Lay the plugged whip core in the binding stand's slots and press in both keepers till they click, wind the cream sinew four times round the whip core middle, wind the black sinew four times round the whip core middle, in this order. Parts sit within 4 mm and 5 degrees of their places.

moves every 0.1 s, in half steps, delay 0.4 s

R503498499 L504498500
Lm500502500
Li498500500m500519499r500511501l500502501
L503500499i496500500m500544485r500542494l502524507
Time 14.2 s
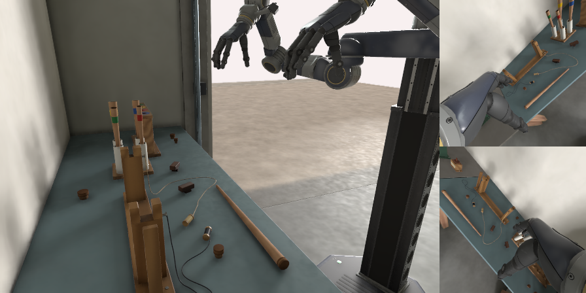C519 R514515505500600500423500437096t515488623i521606624m504606625r487607622l472604602e562513574 L552513411500600500599500516096t515512623i521394624m504394625r487393622l472396602e631510382

R504498500 Li495500500m501555462r502563467l506554496
Lm502541456r503551448l507561468
Li498500500m502518469l505539455
Lm501504487l501511465
Lm500501494l500499484
Lm500500495r500499495l500499494
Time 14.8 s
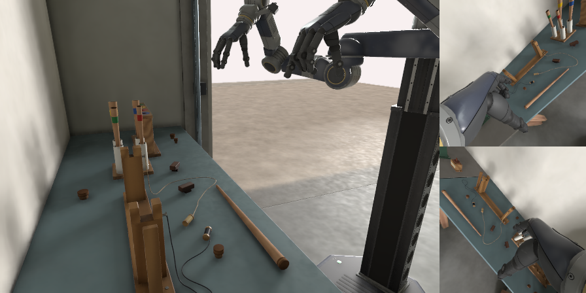C519 R514514505500600500423501437096t515488623i521606624m504606625r487607622l472604602e562513574 L552513411500600500599500516076t515512623i517395624m505447599r488450603l476437606e631510382

Rm500498500 Ll501500497
Ri498500500m500481499r500489501l500498501
Ri496500500m500456485r500458494l502476507
Ri495500500m502445462r502437467l506446496
Rm502459456r503449447l507439468
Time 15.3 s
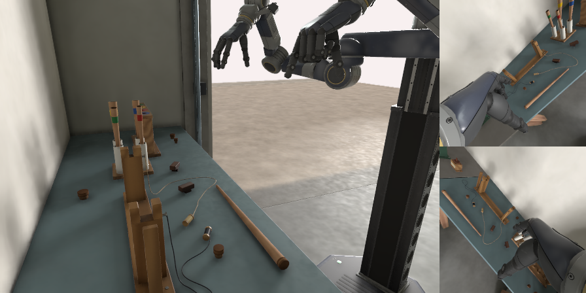C519 R514515505501600500423501437096t515488623i521606624m504606625r487607622l472604602e562513574 L552513411500600500599500516072t515512623i515395624m506457575r490460568l478461561e631510382

Ri498500500m502482469r502477457l505461455
Rl501489465
Rm500499494r500500496l500501484
Rt500501500i500499500m500500495r500501495 Lt500499500i500501500
R500506500499502502500t500509501i500491501l501500497 L503506499499500502500t500491502i500509502
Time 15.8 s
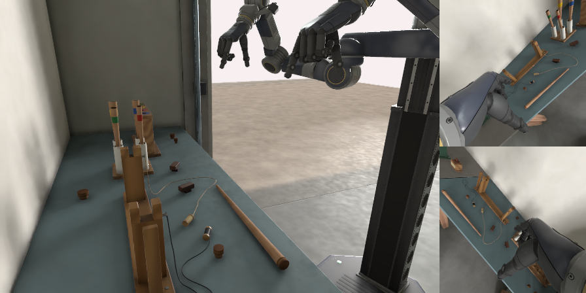C519 R514515505501600500423501437072t515488623i516604624m506545585r490540580l478541587e562513574 L552513411500600500599500516072t515512623i515395624m506456574r490460566l479461560e631510382

R495516501500504504500t500513501i500489501 L500518500500498504500t500488501i500512501
R487532502498508508500t500514499i499485495r500500499 L496534500500496507500t500486499i500515496
R478548501495514511500t500512493i500486489 L492548502499496513500t500489495i500512492
R470562503496520514500t500513486i501486483 L487562502497494517500t500489489i501514483
R465572504495524516500t500511485i501490488e515550514 L484572500498490518500t501488484i501511486e505534491
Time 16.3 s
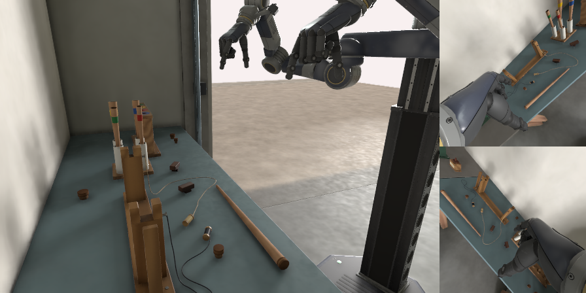C519 R514516505500600500422500437063t515493624i516599625m506544574r490540567l479539561e562514574 L552514411499600500599501516064t515507624i515400625m506456574r490460566l479461560e631510382

R458576503495526516500t500506491i500496494 L481578500500490519500t501489487i500503492
R456578503496528514500t500504496i499501500 L481582500501490517500t500495492i500502498e514570492
R455578501496528510500t501507498i501494498m500500499r500500498l500501498 L478584501503490511500t499501501
R452578501498528508500t500502498i500498499m500500501r500500499l500500499 L474584500501492505500t500496500i501508498m500500499r500500498l500499498
R452578501499528506500t501506498i501494497m500500499l500500499e491536485 L472584499503494502500t500498499i500501499m500500501r500500499l500499500
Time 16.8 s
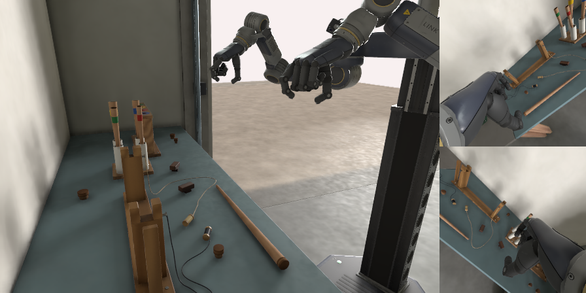C519 R505532505488599497413488452031t516514610i516577608m506543574r490540566l479539560e565525577 L547531411486599498596514523031t517486611i517423608m506456574r490460566l479461560e634522378

R452578501498528503500t500499499i500502500m500500501r500500501l500500501e486532480 L472584499504494498500t500492497i500504499m500500499r500500499l500500499
R452578501500528500500i500502501e481532474 L474582500505496496500t500501499i499497501m500500501r500500501l500500501
R451578500499526497500e476530467 L475582499505496496500
R449576499500524496500e476528467 L475584499503496495500
R451576500500524496500e473526460 L474584500503498495500i500499500
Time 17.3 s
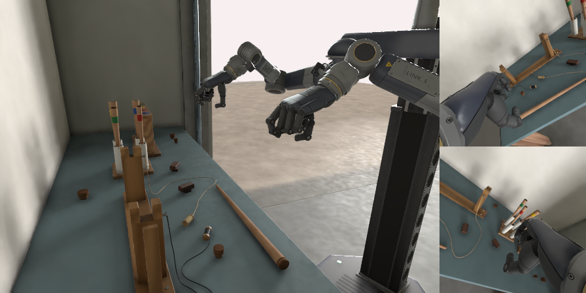C519 R490554506480598499405480477022t516521606i517573606m506544574r490540565l479539559e565537576 L539554411479598499593520530024t516481607i517427607m506456574r490460565l479461559e636538379

R451578500500522493500e472524457 L474582500502498497500
R451576500500520493500e472522454 L475582499502498497500
R452576501500520493500e473520453 L477582500504498498500
R452574501500518493500e474516451 L478578498504498498500
R457568502501514494500e476516450 L479570499502500497500
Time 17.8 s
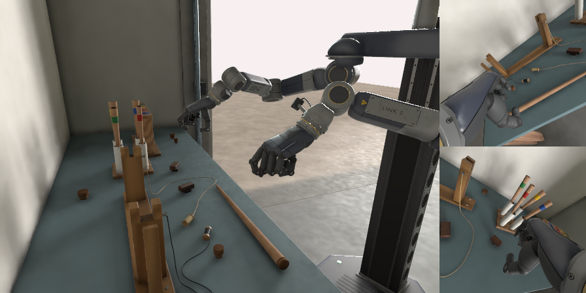C519 R476576506485599503401485500026t516519606i517575608m506543575r490540566l478539560e559545567 L531578411485599502593514534026t516482606i516425608m506456575r490460566l479461560e634548384

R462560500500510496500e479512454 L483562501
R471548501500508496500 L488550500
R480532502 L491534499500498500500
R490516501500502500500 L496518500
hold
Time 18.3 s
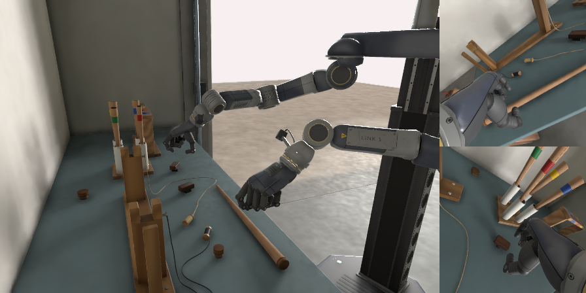C519 R463597507493600505402492516026t516519606i517575608m506543575r490540566l478539560e552550555 L524599411488599505593509535026t516482607i516425607m506456575r490460566l479461560e630554390

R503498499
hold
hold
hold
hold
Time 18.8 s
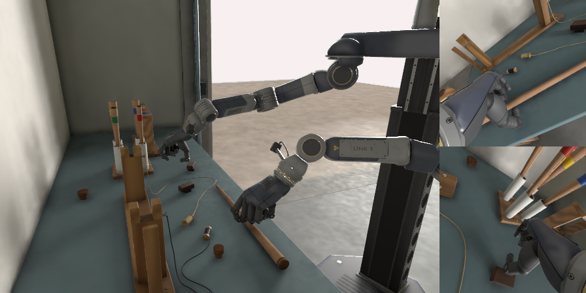C519 R459604507495600505402494519026t516519606i517575608m506543575r490540566l478539560e550552549 L522606411489599505593509536026t516482607i516425607m506456575r490460566l479461560e628557394

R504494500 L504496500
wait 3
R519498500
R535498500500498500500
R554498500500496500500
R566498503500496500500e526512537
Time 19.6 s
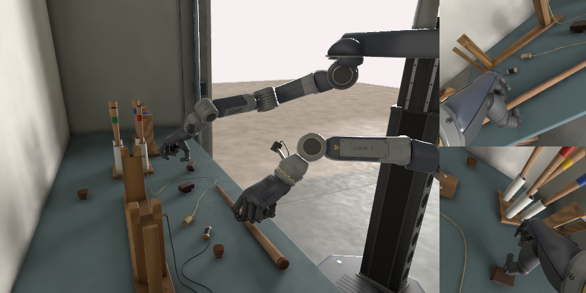C519 R459604507495600505402494519026t516519606i517575608m506543575r490540566l478539560e550552549 L522606411488599505593509536026t516482607i516425607m506456575r490460566l479461560e629557394

R557498502501496498500
R542498500501496498500
R522498499
R509498501
R503498499
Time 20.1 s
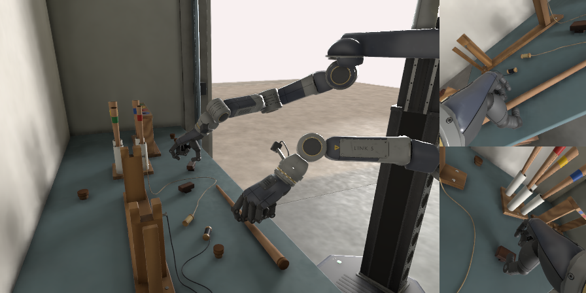C519 R471604507495600505402494517026t516519606i517575608m506543575r490540566l478539560e555554556 L522606411488599505593509536026t516482607i516425607m506456575r490460566l479461560e629557394

hold
R503500499t501503500i500496500 L504500500t500496500i500504500
R503508499t501504500i500495500 L503512499t501495500i501505500
R502520501i501495500 L502526501500502500500i501505500
R500526500t500503500i500495500 L501532503i501505500
R500526500502498501500i501495500 L502530501i500505500
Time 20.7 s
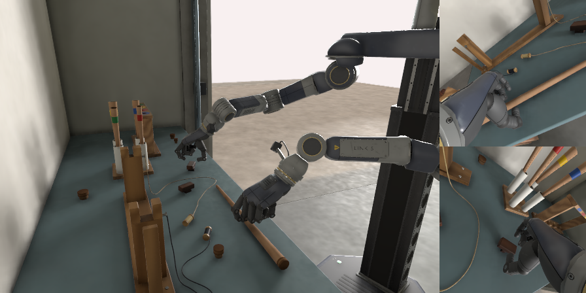C519 R474604507496600506401495515026t516519606i517575608m506543575r490540566l478539560e557556559 L522606411488599505593509536026t516482607i516425607m506456575r490460566l479461560e629557394

R502514501i500495500 L502520501t500499500i500505500
Rt501503500i501495500 Lt500497500i500505500
Rt501504500i501495500 L504506500t500496500i500505500
Rt501504500i501495500 Lt500496500i500505500
Rt500504500i500497500 Lt501496500i501505500m500500501
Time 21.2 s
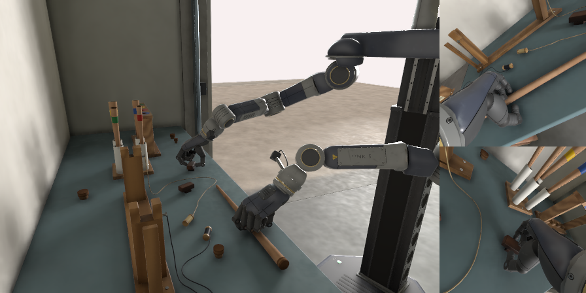C519 R474610507495600506401494514017t517524606i517567608m506543575r490540566l478539560e558558558 L522613411489599505593509535017t517477606i517433608m506457574r490460566l479461560e629559396

Rt500505498i501494497m500500498r500500499l501500499 Lt500496500i500499500
Rt501512495i502487493m500500497r500500497l501500497 Lt500496500i500499500
R503500499t502518491i504482488m500500497 Lt500496500
Rm500500497r500500497l501500497 Lt500496500
Rt502520490i504480488m500500497r500500497l501500498
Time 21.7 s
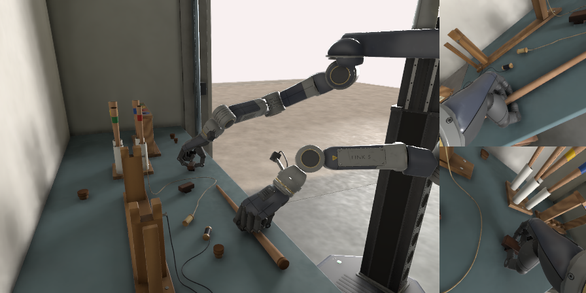C519 R474610507495600506401494514011t517527607i518563609m506543575r490540566l478539560e559558558 L522613411488599504593509535009t517472606i518438608m506457573r490460566l479461560e629560396

Rm500500497l500500498 Lt501498498i501504498m500500501r500500499
Rt502519490m500500497r500500497l500500498 Lt501491495i502511494m500500498r500500497l500500498
R504498498 L503504499502500501500t502484491i503517490m500500497
R511490493499496502500m500500497r500501497l500501498 L503492499t502483491i503517491m500500497r500500497l501500497
R523478486499490502500 L504478500t502482491m500500497r500500497
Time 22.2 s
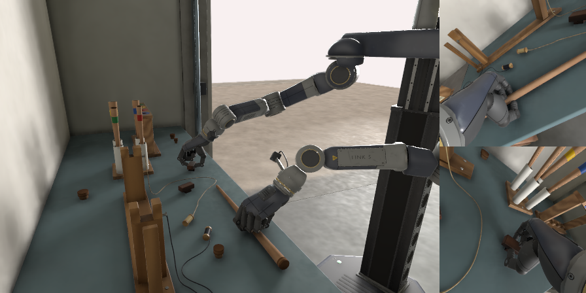C519 R474610507495600506401494514010t518528607i518563608m506544570r490540562l479539556e559558558 L522613411488599504593509535006t517467607i518437608m506456573r490460566l479461560e629560396

R539458479501480503500m500500497r500501498l500501498e510488522 L506462501499498502500m500500497l501499498e500484488
R551444470501472505500e511482528 L513450498498496503500t503483490m500500497r500500497l500500498
R555440463500468507500m500501498r500501498l500501499e511480528 L520444498498496503500i503517490m500500497l500500498
R553440460501466505500 L526444495498494503500m500500497r500500497l500500498
R549442458501462505500 L536446494500492504500
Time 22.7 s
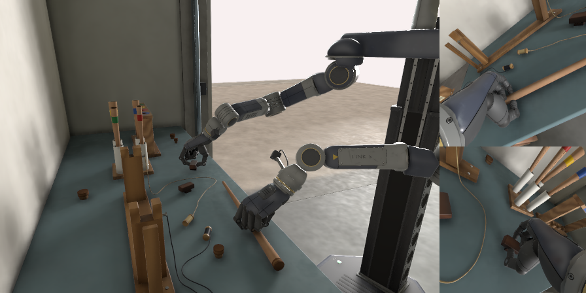C519 R477607505494600506401494509010t518529607i519563608m506544565r490541558l479540553e560559559 L522611411488599505593509535003t517466606i519440607m506456568r490460562l479460556e629560396

R544444459500462504500r499502499l500501499 L546450493500492504500m500499498r500499498l500499498
R541446460501462503500 L556452490497492505500
R540448461501462503500 L560454490497492505500
R538450460501464503500e492468509 L563456489497490505500r499499499l500499498e538500472
R536450461501464503500e490466505 L563456489497490505500
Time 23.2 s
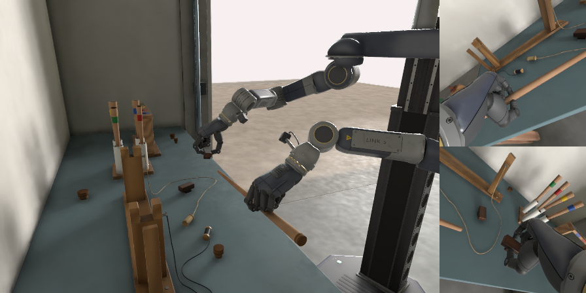C519 R491591494487599503404488476010t518529607i519563608m506545563r490542556l478541551e563553567 L528597410484599503591513540003t518466606i518440607m506456564r491460558l479460553e633557389

R533452462501462503500e489470503 L563456489498490503500
R531454460501462503500e488474500 L562458491498492503500r500499499
R530456462501462503500e488474497 L560456490497492505500
R530456462501462503500 L563456489497490505500
R529456464502462501500 L563458489498490503500
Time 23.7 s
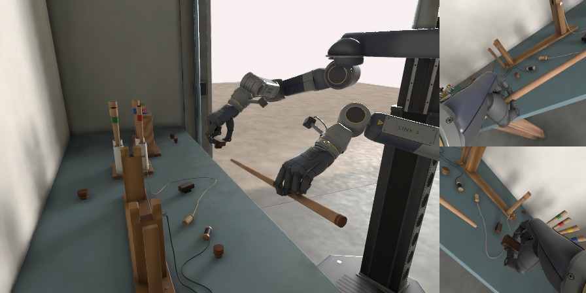C519 R500577483483599499418486444010t518529607i519563608m506545563r490543556l478542551e562546570 L544585407479598498586520548003t518466606i518440607m506455563r490458557l478458551e644558382

R528458466502462501500 L563458489500490504500
R526460465502464501500 L560458490497492505500
R525460464500464500500 L557458491497492505500e524492487
R525460464501462498500 L550462491498492503500e520490486
R523462467503462499500 L545468492499492502500e515492491
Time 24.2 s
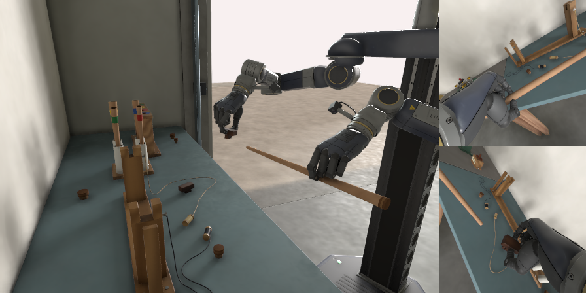C519 R508565473483598494444485418010t518529607i519563608m506545563r490543556l478542551e558538569 L561574404474596494580525554003t518466606i518440607m506455563r490458556l478458551e654559377

R523464467503462499500 L535476496499494502500e510494495
R521464466503462499500 L525482497499496502500e510496495
R520464468503464499500 L514488497
R519466469503464499500
R519468469503462499500
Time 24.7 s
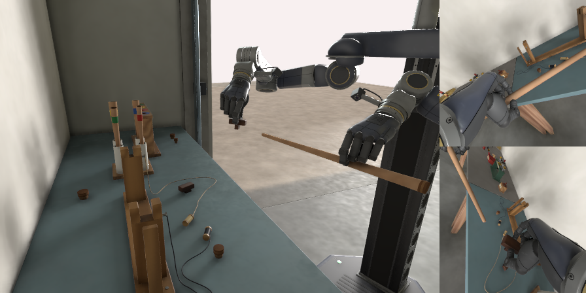C519 R514555463486598490476487404010t518529607i519563608m506545563r490543556l478542551e552534562 L574564401471595490575529560003t518466606i518440607m506455563r490458556l478458551e661558374

R519468469503462499500
R518470471504464498500e478476451 L503498502
R515470472504464498500
R514472473504462498500
R513476475504462498500
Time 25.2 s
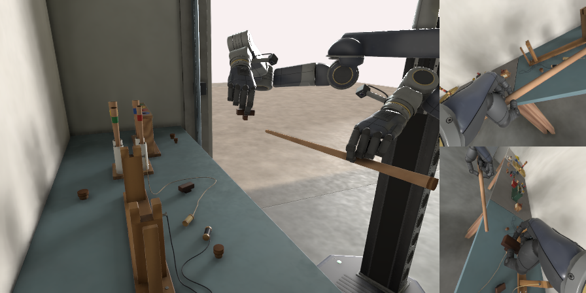C519 R519546454490599489512490401010t518529607i519563608m506545563r490543556l478542551e545530551 L576563401470595489574530561003t518466606i518440607m506455563r490458556l478458551e662557373

R511480478505464499500
R508482484505464499500
R506488490504470498500
R504492493503478499500
Re499486483
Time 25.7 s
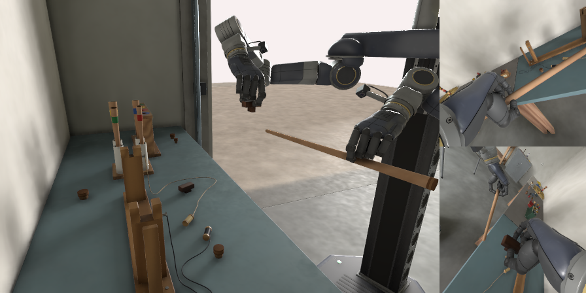C519 R522539446497599490546493411010t518529607i519563608m506545563r490543556l478542551e540524536 L576563401471595489574530561003t518466606i518440607m506455563r490458556l478458551e662557373

R502498501500498500500
R502500504500500500500
hold
hold
hold
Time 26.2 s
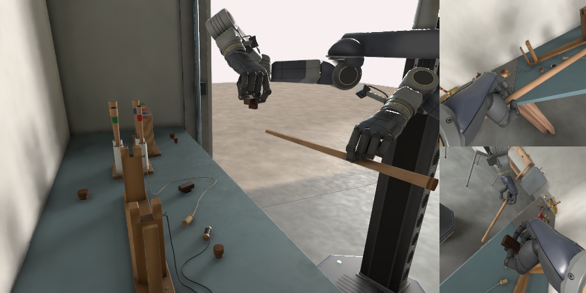C519 R523537444499600492563495423010t518529607i519563608m506545563r490543556l478542551e538520525 L576563401471595489574530561003t518466606i518440607m506455563r490458556l478458551e662557373

hold
hold
hold
B502500499
B507499496
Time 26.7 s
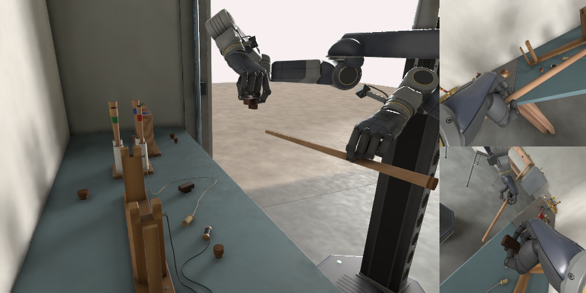C519 R523537444499600492563494423010t518529607i519563608m506545563r490543556l478542551e538520526 L576563401471595489574530561003t518466606i518440607m506455563r490458556l478458551e662557373

B514498493
R497502501 B522498489
B529497485
B535496481
B541495479
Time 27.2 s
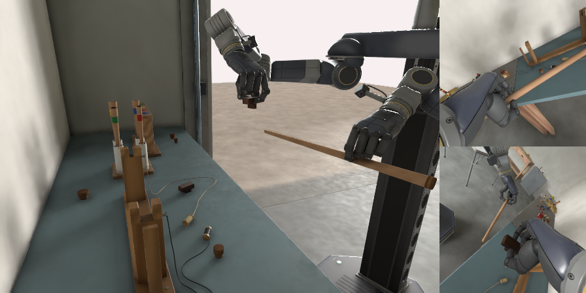C519 R522537444499600492562494422010t518529607i519563608m506545563r490543556l478542551e537520525 L574562401470595489574530560003t518466606i518440607m506455563r490458556l478458551e660558373

B545494477
R502498501 B549493474
B552493472
B554493472
B555493472
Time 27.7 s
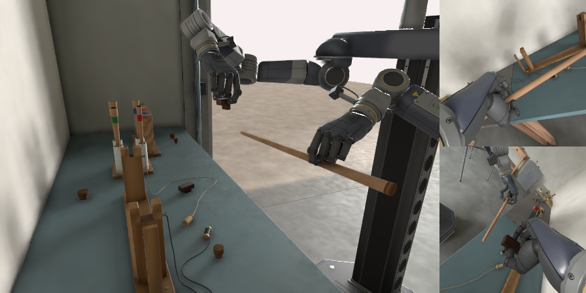C519 R502537444499600492557494418010t518529607i519563608m506545563r490543556l478542551e525520524 L552563397470595491578530555003t518466606i518440607m506455563r490458556l478458551e638558364

B555493471
B554493472
B552493473
B548494475
B544494477
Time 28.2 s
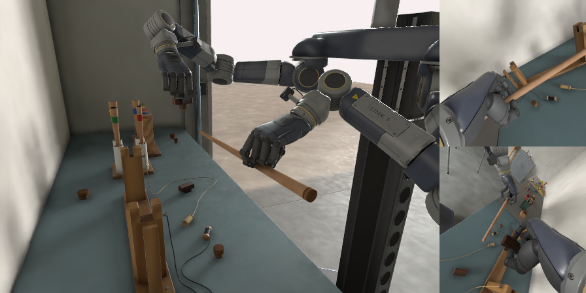C519 R472537446498600493548494412010t518529607i519563608m506545563r490543556l478542551e504520523 L517563394469595495584530546003t518466606i518440607m506455563r490458556l478458551e600558353

B539495479
B534496482
B528497485
B521498489
B513499493
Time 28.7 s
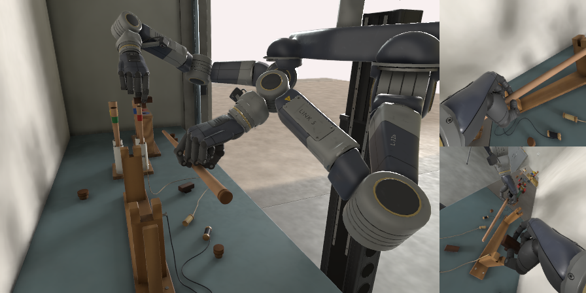C519 R445537451497600493539494408010t518529607i519563608m506545563r490543556l478542551e484520525 L485563395469595498588530538003t518466606i518440607m506455563r490458556l478458551e562557345

Lt501483490r500499500 B506499497
hold
hold
hold
hold
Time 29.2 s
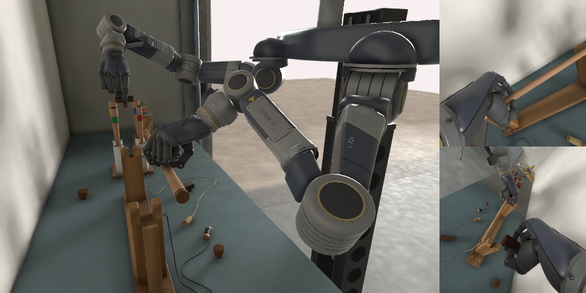C519 R433537454497600493535494407010t518529607i519563608m506545563r490543556l478542551e475520527 L470563396469595499589530534003t518466606i518440607m506455563r490458556l478458551e543557343

L487502494
L472504492
L458504488
L450506486497498501500
L455506486e489492503
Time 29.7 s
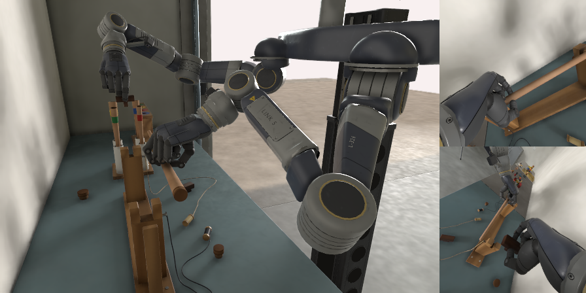C519 R434537455497600493535494407010t518529607i519563608m506545563r490543556l478542551e474520527 L470563396469595499589530534003t517466606i518440607m506455563r490457556l478458551e543557343

L467504489e493492500
L485500493
L498498499
hold
hold
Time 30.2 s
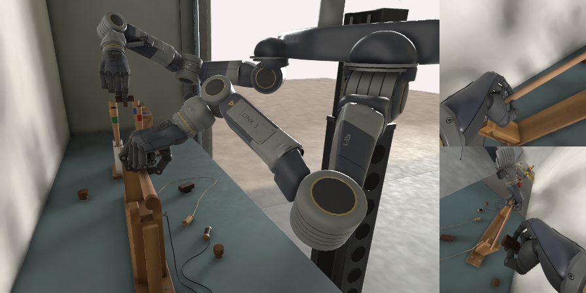C519 R433537455497600493535494407010t518529607i519563608m506545563r490543556l478542551e474520527 L458565393469595498589530534003t517466606i518440607m506455563r490457556l478458551e540557345

hold
hold
L504506500
L507516500498500499500
L507520500
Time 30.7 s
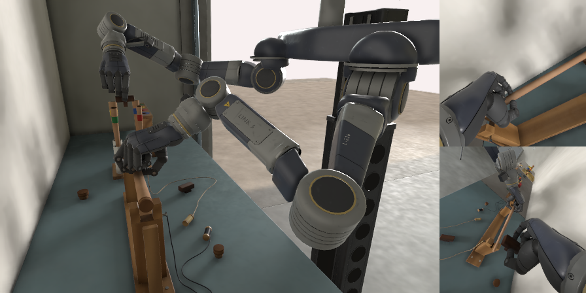C519 R434537455497600493535494407010t518529607i519563608m506545563r490543556l478542551e474520527 L456566393469595498589530534003t517466606i518440607m506455563r490457556l478458551e540556345

L504520500
L502520501
L502520501
L503520499
L503518499e508506498
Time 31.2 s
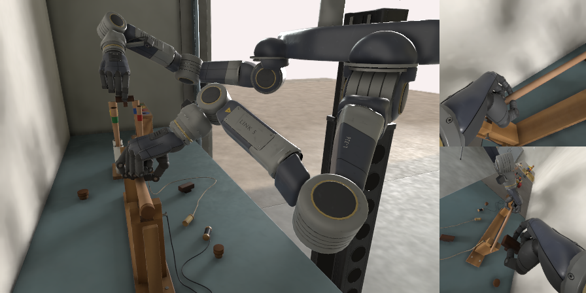C519 R434537455497600493535494407010t518529607i519563608m506545563r490543556l478542551e474520527 L457570393469595497589530534003t517466606i518440607m506455563r490457556l478458551e541558345

hold
L503500499
hold
Rt501519489i503480489
Lt502487493i503513492
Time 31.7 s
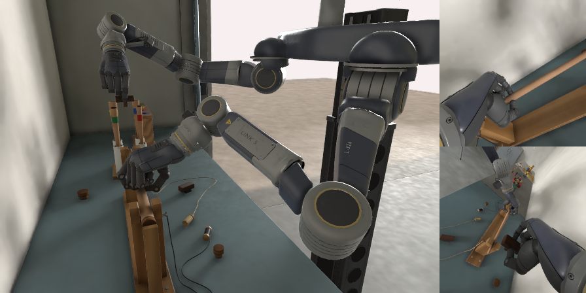C519 R434537455497600493535494407010t518529607i519563608m506545563r490543556l478542551e474520527 L457576393469595497589530534003t517466606i518440607m506455563r490457556l478458551e544562345

Lt501496498i501505498
Lt500501500i499500500
Lt499502500i498498500
Lt499503500i499497499
L503500499t500504500i500497499
Lt499512500i498488499m500501505r500502503l500501504
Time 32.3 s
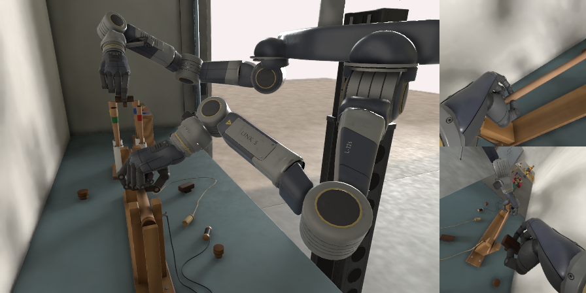C519 R434537455497600493535494407010t518529607i518563609m506545563r490543556l478542551e474520527 L457576393469595497589530534004t518466606i519439608m506455563r490457556l478458551e544562345

Lt499511501m500502507r500501503l500501503
Lt500509501i499491500m500502508r500502507l501502506
Lt500503500m500500506r500500504l500500503
Lr500500504l500500503
Lm500499502r500500502l500500502
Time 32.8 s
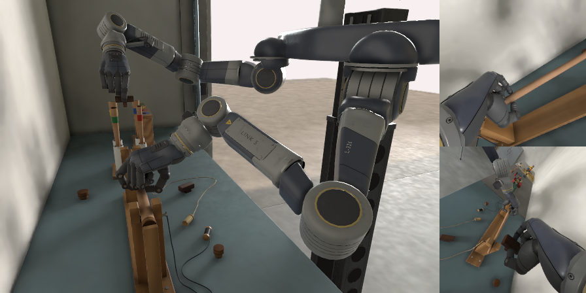C519 R434537455497600493535494407010t518529607i518563609m506545563r490543556l478542551e474520527 L457575393469595497589530534014t517473606i517433607m506456564r490457557l478459551e544562345

L503496499m500500502r500500502
L503490499m500500502
L502482501m500500501r500501501l500500501
L502468501r500501501
L502458501500502500500
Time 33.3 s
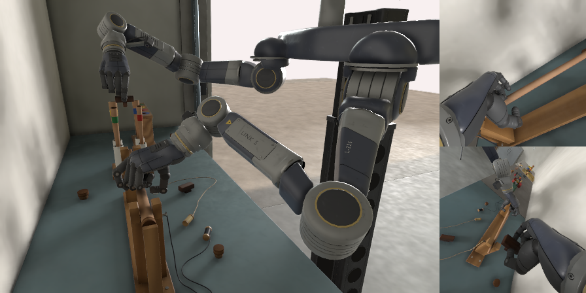C519 R434537455497600493535494407010t518529607i518563609m506545563r490543556l478542551e474520527 L457576393469595497589530534026t516481607i516424607m506457573r490459564l478460557e544562345

L506464506498508499500r500500501l501501501
L512478515496516500500
L515492533496526500500e502490492
L516504550495532497500e499490495
L517514560493534496500e492494502
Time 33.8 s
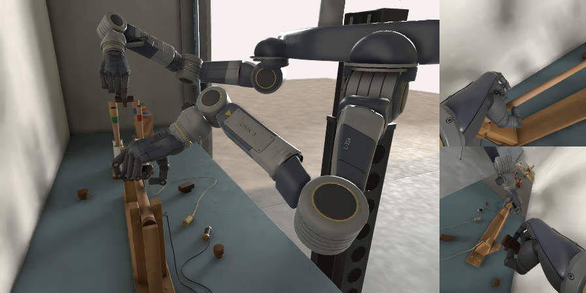C519 R434537455497600493535494407010t518529607i518563609m506545563r490543556l478542551e474520527 L457569393469595497589530534026t516481606i516424607m506457575r490460565l478460559e541559345

L518520570491536495500
L518526574491536495500
L517532579493536496500
L518538581493536496500e478502521
Rt500519489i504480488 L518540581491534495500e472498523
